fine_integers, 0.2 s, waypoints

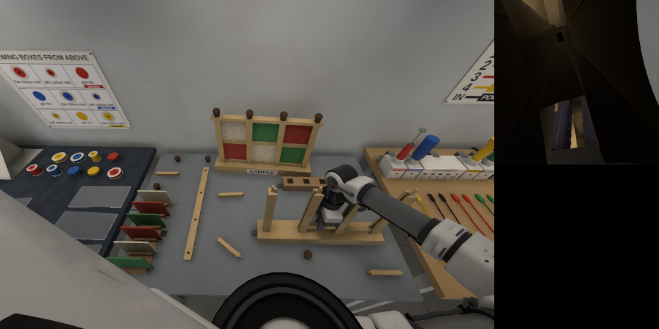R 627 -54 807, -10 -3 -99, -91 -41 10, 13. Base. Head 26 48. Camera 241 34 1454, 60 29 -74, 44 -90 0
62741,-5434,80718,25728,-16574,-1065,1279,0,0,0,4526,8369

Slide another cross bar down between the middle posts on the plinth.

62738,-5434,78618,25732,-16592,-1035,0,-6,-2,0,4523,8369
